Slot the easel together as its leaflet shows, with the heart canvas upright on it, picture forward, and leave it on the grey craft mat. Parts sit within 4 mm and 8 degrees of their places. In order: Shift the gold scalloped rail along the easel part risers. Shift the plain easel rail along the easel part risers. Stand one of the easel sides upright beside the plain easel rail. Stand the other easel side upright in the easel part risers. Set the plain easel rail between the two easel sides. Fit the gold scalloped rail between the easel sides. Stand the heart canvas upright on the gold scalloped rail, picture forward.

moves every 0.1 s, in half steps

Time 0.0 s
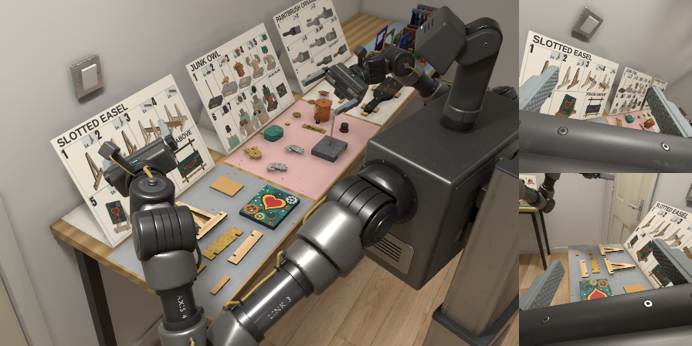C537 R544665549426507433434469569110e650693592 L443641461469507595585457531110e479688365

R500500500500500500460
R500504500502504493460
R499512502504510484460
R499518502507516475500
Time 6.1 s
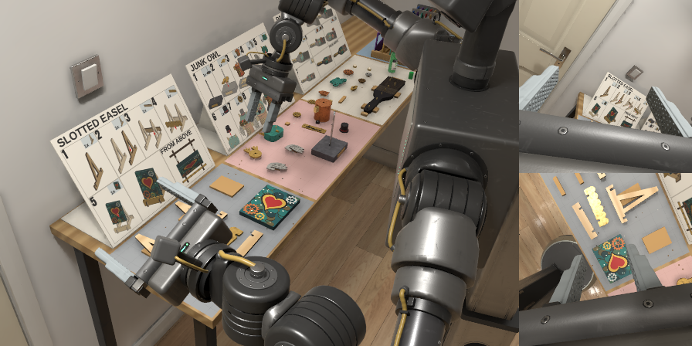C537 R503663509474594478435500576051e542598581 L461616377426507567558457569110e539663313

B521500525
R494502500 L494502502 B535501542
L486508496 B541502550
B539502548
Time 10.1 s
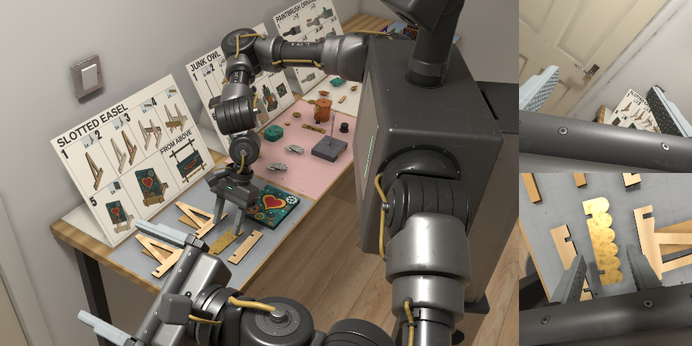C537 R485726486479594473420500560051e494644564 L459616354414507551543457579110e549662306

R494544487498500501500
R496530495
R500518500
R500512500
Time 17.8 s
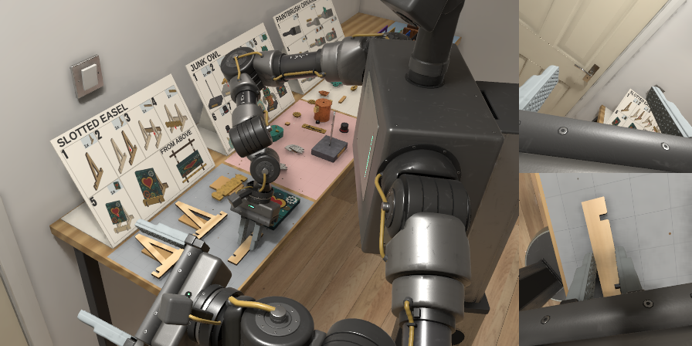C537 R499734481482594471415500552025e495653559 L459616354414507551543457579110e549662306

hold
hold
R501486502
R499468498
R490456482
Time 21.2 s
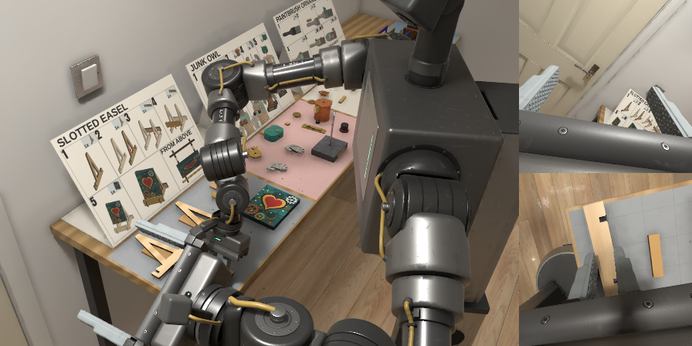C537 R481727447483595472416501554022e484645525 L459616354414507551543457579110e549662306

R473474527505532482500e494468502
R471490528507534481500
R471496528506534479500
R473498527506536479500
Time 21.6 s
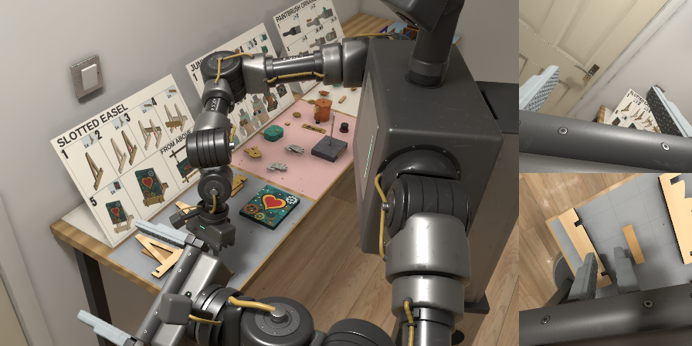C537 R475723453490597479431508572022e484640526 L459616354414507551543457579110e549662306

R471498528504536480500
R473498527505534482500
R471498530507534481500e497478497
R473496527506534479500e495470491
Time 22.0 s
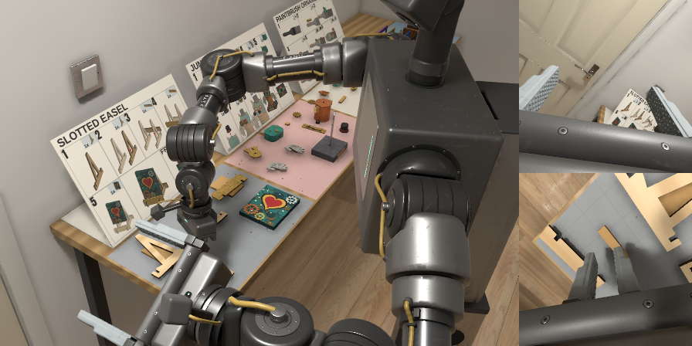C537 R469723459499599484453514587022e483639526 L459616355414507551543457579110e549662306

R471496528506536479500e494466487
R472496525507536481500e499476490
R471496528507534481500e498480486
R473498527504534480500e498484488
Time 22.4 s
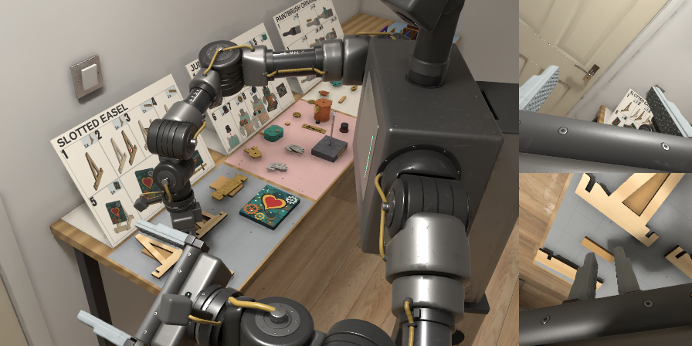C537 R463722464510599487478514597022e483633524 L459616354414507551543457579110e549662307

R472496525505534482500e497490484
R472496525507534481500e502496480
R472496525506534479500e502492472
R472496525506536479500e503492468
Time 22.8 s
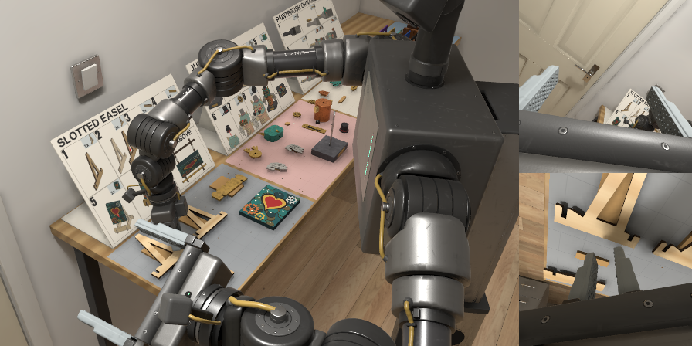C537 R458722469521597487505512599022e482632519 L459616354414507551543457579110e549662306

R472496525507536481500e504494465
R472498525507534481500e504500457
R472496525507534481500e507506446
R473496523505534482500e506512444
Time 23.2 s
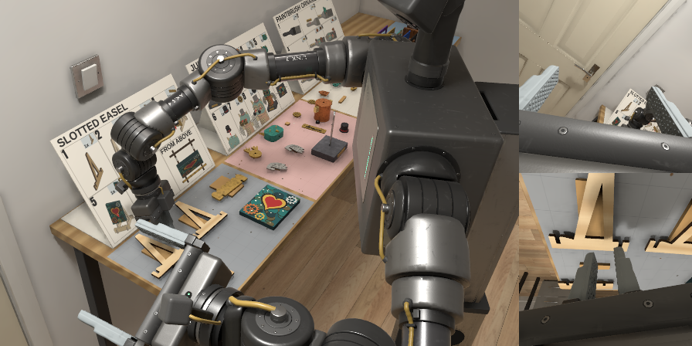C537 R452721474531594485531505595022e483632511 L459616355414507551543457579110e549663306

R478496517504528484500e509510453
R485498513503518489500e506512465
R492498509e503508482
Re501504496
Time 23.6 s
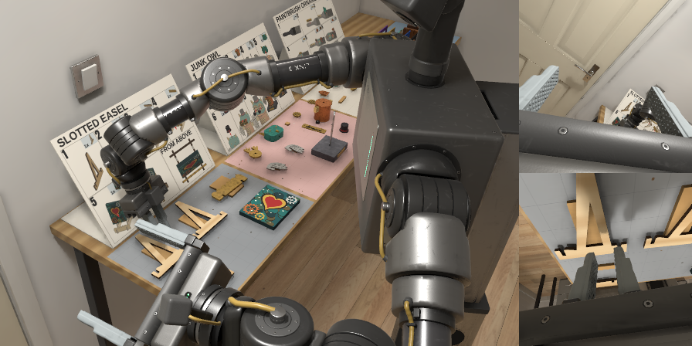C537 R448720477536591482544500590022e484634503 L459616354414507551543457579110e549663307

R501500502500502500500
hold
hold
R505514496
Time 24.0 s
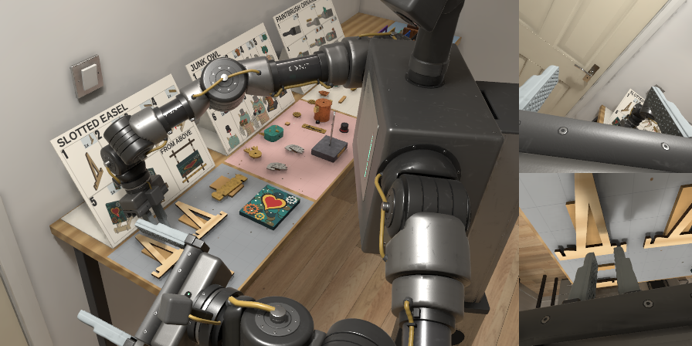C537 R448720477536591482545500589022e484634504 L459616354414507551543457579110e549662306

R513528494
R520542490
R520546492500502500500
R515540493
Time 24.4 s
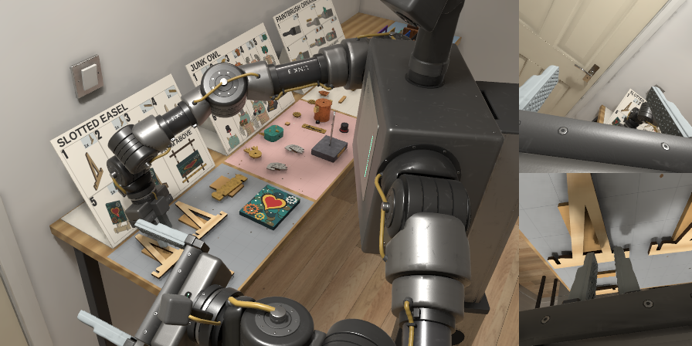C537 R452728476536591482545500589022e485638504 L459616354414507551543457579110e549662306

R505528496
R501518498
R502512499
hold
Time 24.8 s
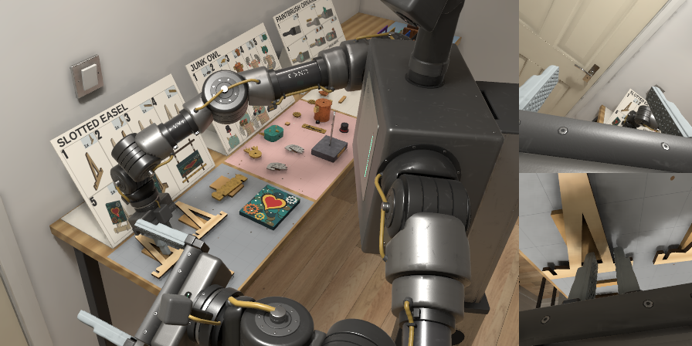C537 R452732475536591481546500589022e485642504 L459616354414507551543457579110e549662306

hold
hold
R500500500500500500478
hold
R500500500
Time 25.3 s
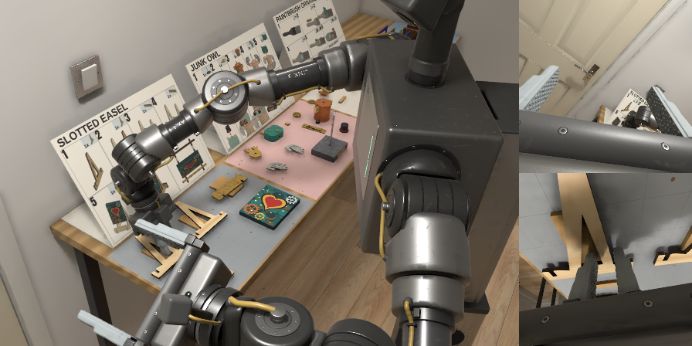C537 R452732475536591481546500589016e486642503 L459616354414507551543457579110e549662306

hold
hold
hold
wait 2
R501478502
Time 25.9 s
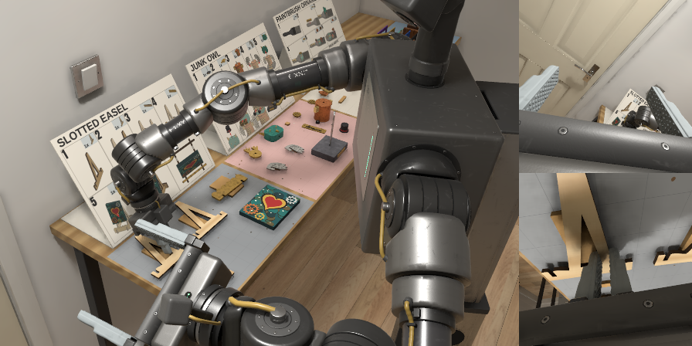C537 R452732475536591481546500589011e486642503 L459616354414507551543457579110e549662306

R502460501499498502500
R507456502492492509500
R513464500484484515500
R513474500479478521500
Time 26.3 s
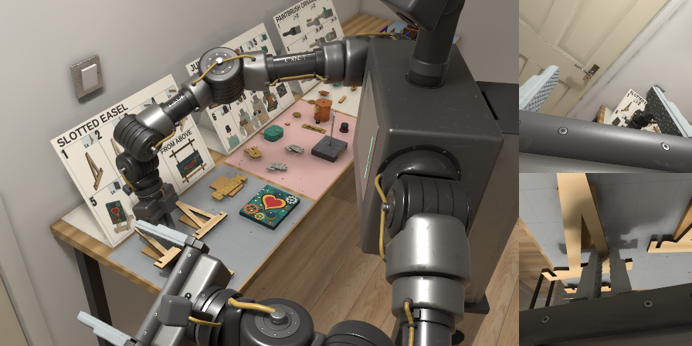C537 R454724475530593478539509592011e483635517 L459616354414507551543457579110e549663306

R514484498476476526500
R517494495476476526500
R517494495476478524500
R518496497476478524500
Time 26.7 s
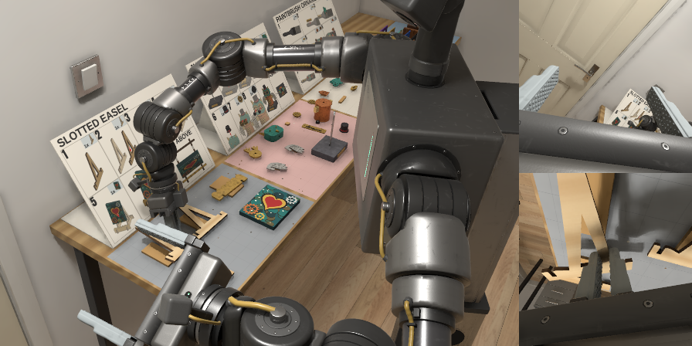C537 R457723474518593467519530594011e484634537 L459616354414507551543457579110e549663307

R516496499478476525500
R516496499479476527500
R516494497481476527500
R518496497481478529500
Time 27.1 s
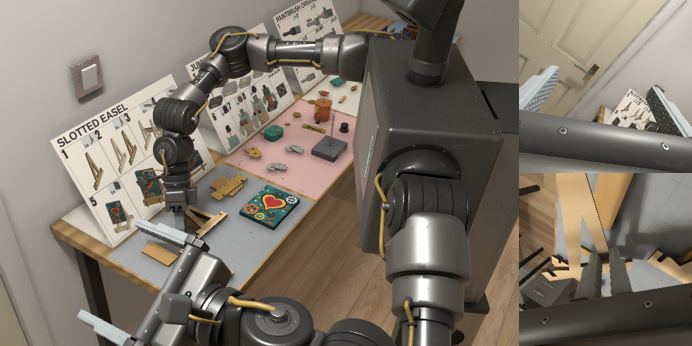C537 R460722474507590456496544590011e487636551 L459616355414507551543457579110e549663306

R518496497482478530500
R518494499484478530500
R516492499485478532500
R516494499487480533500
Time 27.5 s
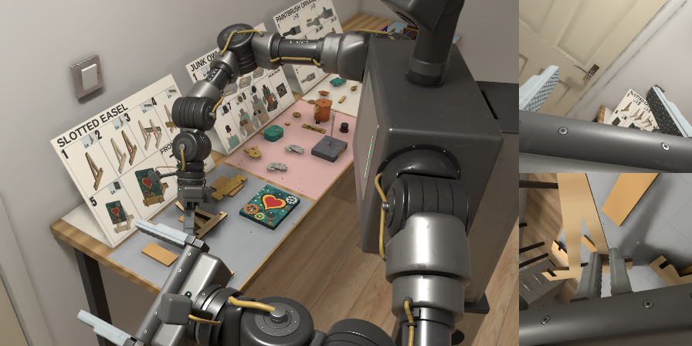C537 R464721473495585447472550582011e492638561 L459616354414507551543457579110e549663306

R516496499487480533500
R516494499487480533500
R516494499487482533500
R518494499490482534500e526518536
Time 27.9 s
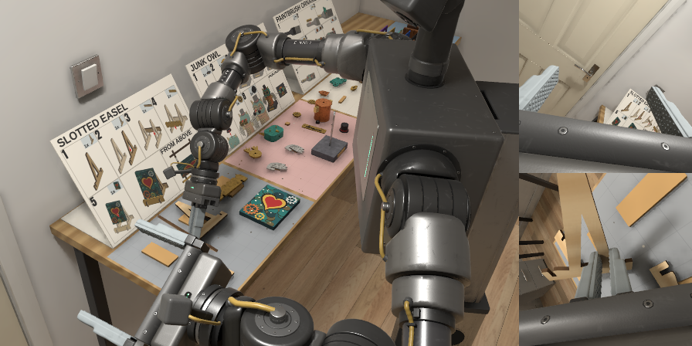C537 R467719473483577439450547573011e497642570 L459616354414507551543457579110e549663306

R518494499490482534500e527520536
R518494499490482534500e529524535
R516494499490482534500
R518494499490482536500
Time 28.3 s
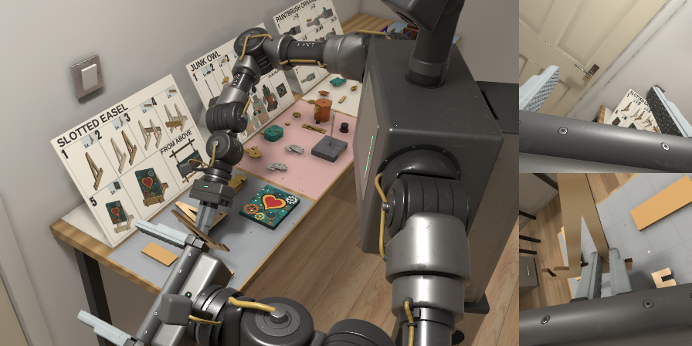C537 R471718473474567431430536562011e503647577 L459616354414507551543457579110e549663307

R518492499493484538500
R517494501495486537500
R516494499495488539500
R516496499495488539500
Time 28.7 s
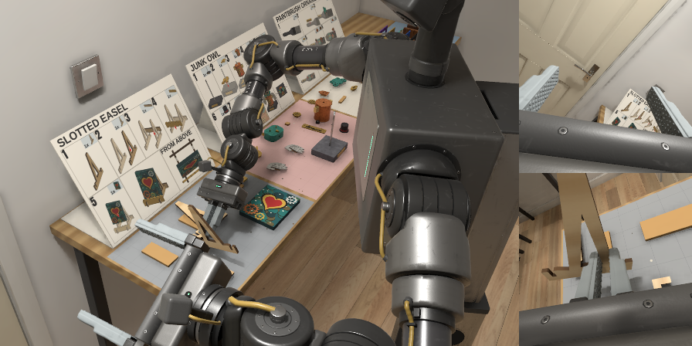C537 R474717472464556426417517553011e510654582 L459616354414507551543457579110e549662306

R518496499496490541500
R519496501496490541500
R517500501497490539500
R513516500499492530500e528538504
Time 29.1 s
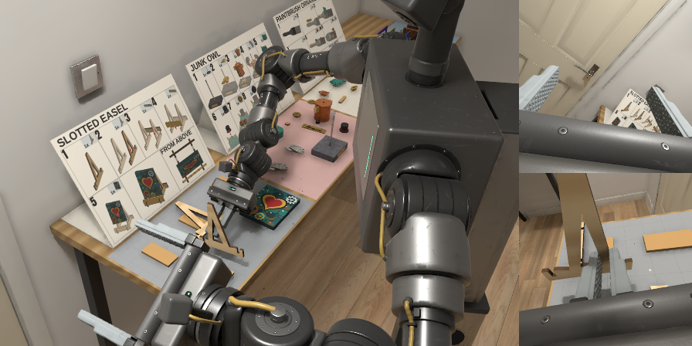C537 R478717472456544422412494547011e518663585 L459616355414507551543457579110e549662306

R508530500498496521500e520534496
R506524500e511522497
Re506510498
R502502499
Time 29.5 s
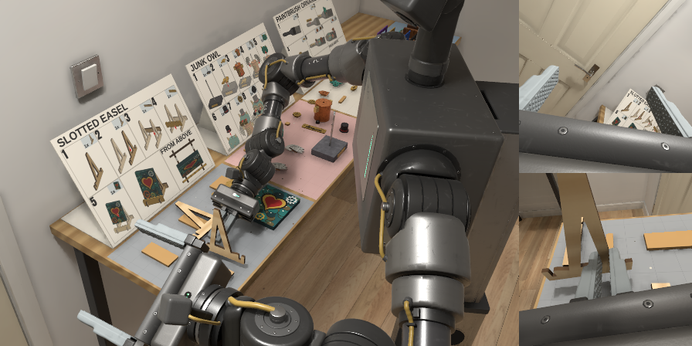C537 R479721473454540421412489546011e521668585 L459616354414507551543457579110e549663307

hold
hold
R500514500
R501528502
R501528502
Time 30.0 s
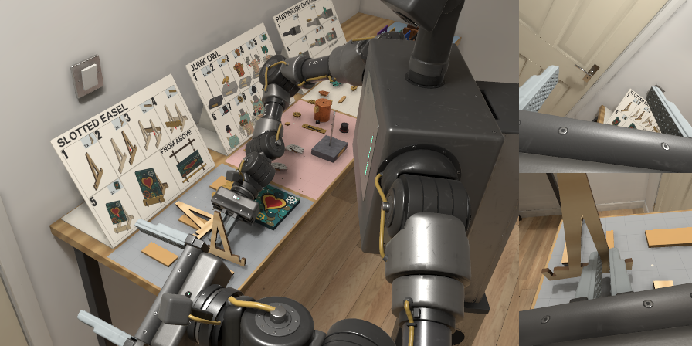C537 R479724473454540421412489546011e521669584 L459616354414507551543457579110e549662306

R501518502
hold
hold
hold
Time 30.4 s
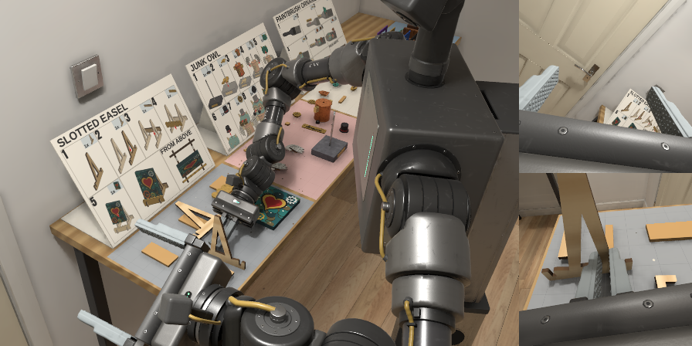C537 R479726473454540421412489546011e522671584 L459616354414507551543457579110e549662306

R500500500500498500515
R500500500500498500509
hold
hold
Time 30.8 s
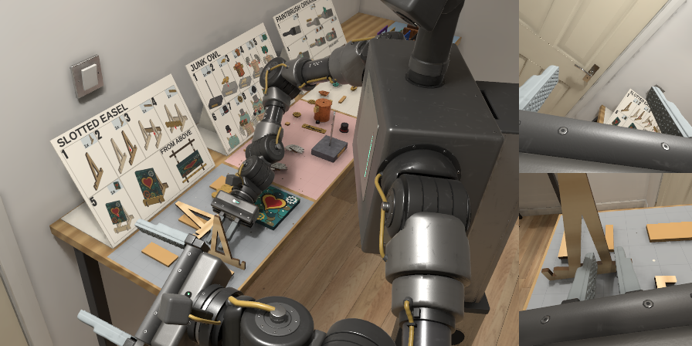C537 R479726473455540421411489545020e521670584 L459616354414507551543457579110e549662306

hold
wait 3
R505496509
R510488518
R520470538499502498500
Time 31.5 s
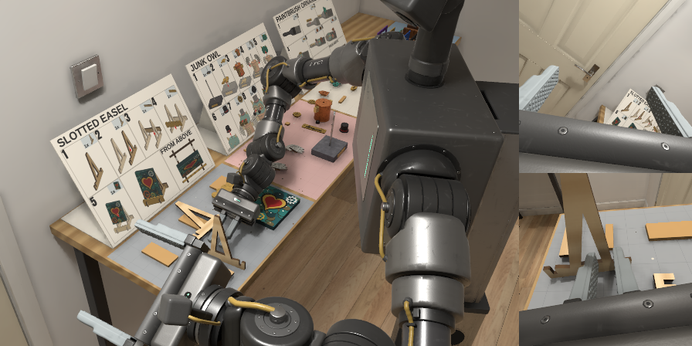C537 R480725474455540421411489545020e523669585 L459616354414507551543457579110e549662306

R527456555500502492500
R520462552501506481500
R505478538501508470500
R494492523503510461500
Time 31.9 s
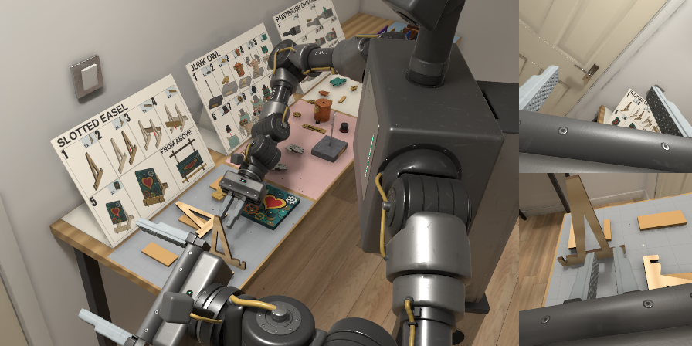C537 R484718484456546423413499549020e527660594 L460616355414507551543457579110e549663307

R488500516504512459500e469450501
R488504514504512459500e467454495
R490504516503512461500e470460492
R492504515503512461500e470460490
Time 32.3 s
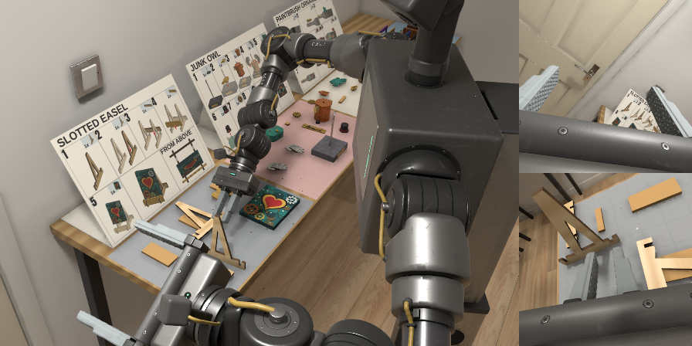C537 R481718487465559427420522556020e521651594 L459616354414507551543457579110e549662306

R492504515505512461500e472464490
R488504516505512463500e471462488
R488504516505514463500e473466485
R490504516507516462500
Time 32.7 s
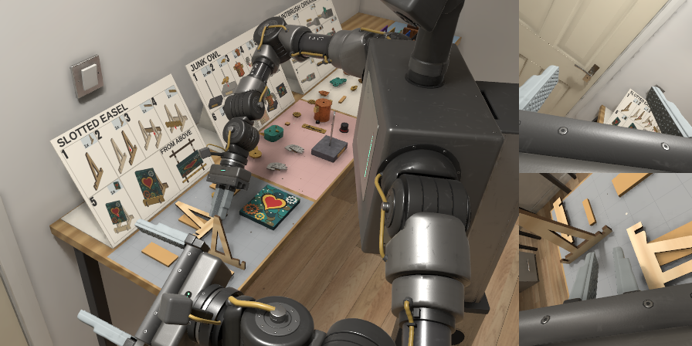C537 R479719490476569431434540564020e516644591 L459616354414507551543457579110e549662306

R492502515510516464500
R491502517510516466500
R490502516510518466500
R491502517510520466500
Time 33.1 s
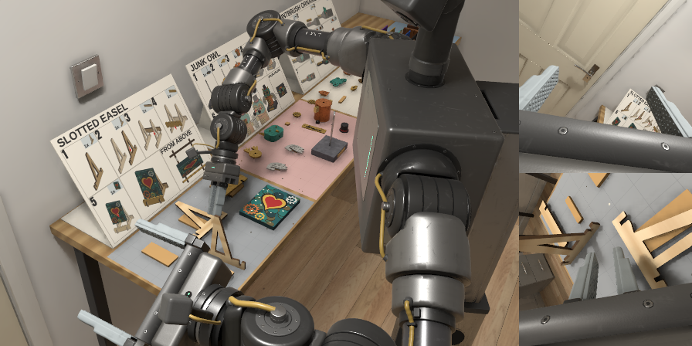C537 R477720494486578438454550573020e510638588 L459616355414507551543457579110e549662307

R491502517512518465500
R491502517513518467500
R490502516515520468500
R490502516516522470500
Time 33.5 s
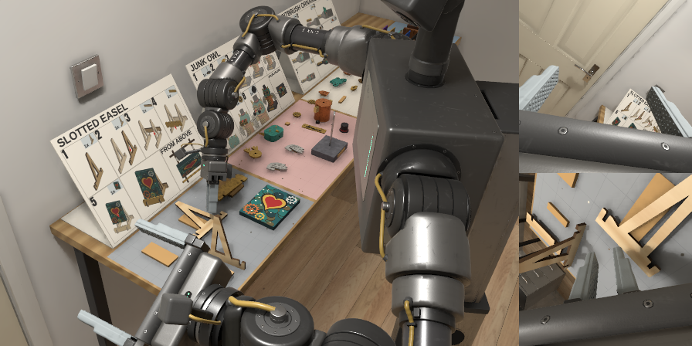C537 R476720497498585447478552583020e505634583 L459616355414507551543457579110e549662307

R490500516516522470500
R491500517516522470500
R491500517518522470500
R491502517519522471500
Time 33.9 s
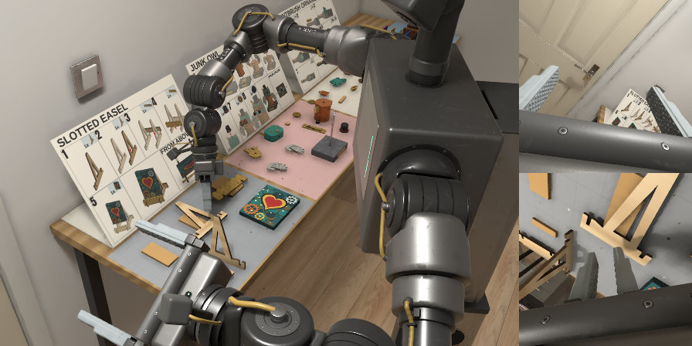C537 R474720501509589456502544590020e500631577 L459616355414507551543457579110e549662307

R489500518519522473500
R491500519522522475500
R491500517522522475500e472482456
R491500517522522477500
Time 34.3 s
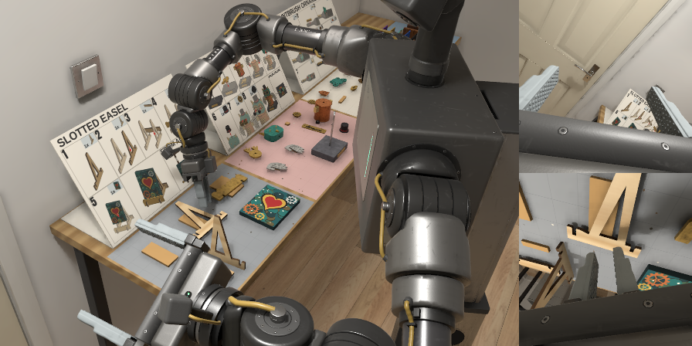C537 R472720504520592467524529593020e495628569 L459616355414507551543457579110e549662306

R491500517524524476500
R493500517524524476500
R493498517522522477500
R491498513517518480500
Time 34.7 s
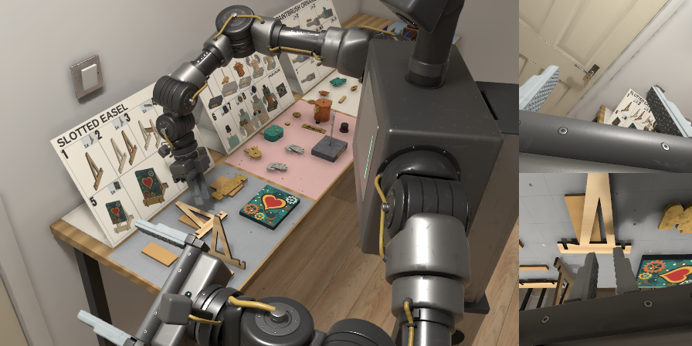C537 R470720508531592477542508590020e490626560 L459616354414507551543457579110e549662306

R495500510512512486500
R497500505507506494500
R501500502
hold
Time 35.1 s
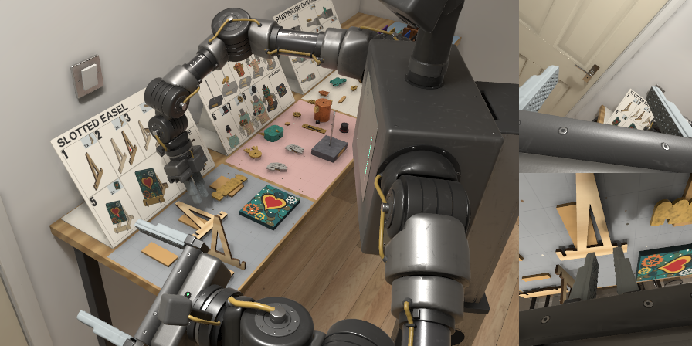C537 R469720509535591480548500588020e488626556 L459616354414507551543457579110e549662306

R500500500500500500500
R500500500
R504508499
R509520495
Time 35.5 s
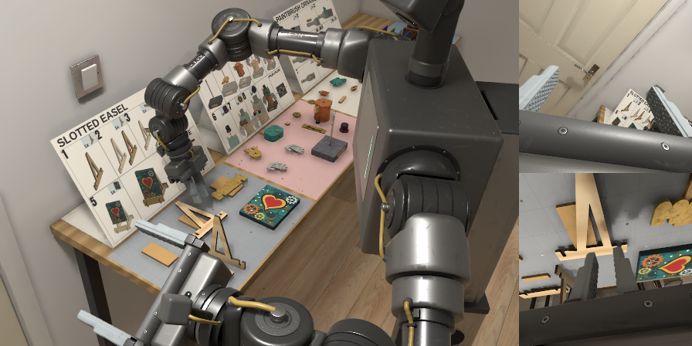C537 R469721509535591480548500588020e488627556 L459616354414507551543457579110e549662306

R515532493
R520544490
R519544492500502500500
R513534494
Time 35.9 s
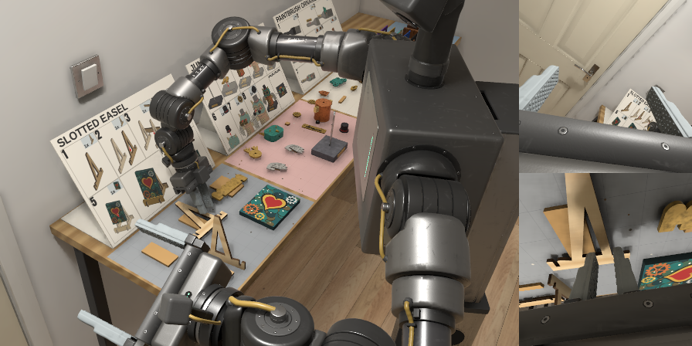C537 R472728507536591480548500588020e489633555 L459616354414507551543457579110e549662306

R503522497
R502516499
hold
R501504502
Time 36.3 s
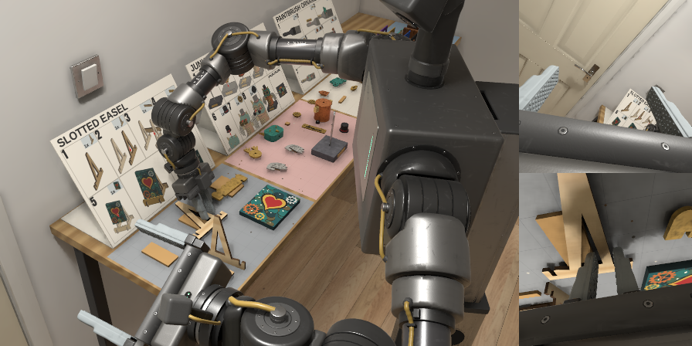C537 R473732507535591480549500587020e489635555 L459616354414507551543457579110e549662306

hold
R500500500500500500480
hold
hold
